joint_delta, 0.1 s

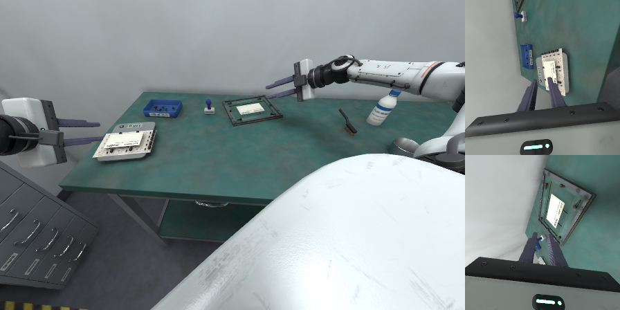R joints 53 97 -67 80 -31 33 48, 529 -601 140, 83 21 -52, -56 26 -79, 28. L joints 59 16 -42 86 47 -69 100, 666 1 165, 60 -51 -61, -52 33 -79, 28. Torso joints 398. Camera 130 -52 467, 52 -45 -73, -65 -76 0

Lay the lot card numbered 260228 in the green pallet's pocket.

done
